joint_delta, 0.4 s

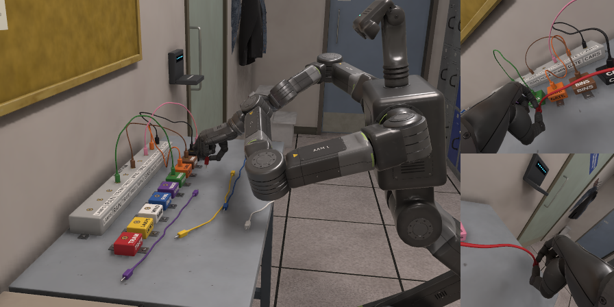R joints 120 65 -115 129 -134 106 -57, 469 -376 894, 23 -19 -96, 46 -84 28, 2, tips 18 34 107, 19 56 109, 7 45 63, -10 43 56, -22 42 51. L joints 82 13 -71 100 23 -102 85, 578 -6 885, 25 -4 -97, -94 -25 -23, 2, tips 18 -34 107, 19 -56 109, 7 -45 63, -10 -43 56, -22 -41 51. Torso joints 182. Base. Camera 296 1335 1376, 14 -94 -32, -99 -15 1

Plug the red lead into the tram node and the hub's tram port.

R475459547504520526697498t502521486i505479483m500500500r500500500l500500500 L455554561583486502624498t502480487i504520484m500500500r500500500l501500501 B500500500
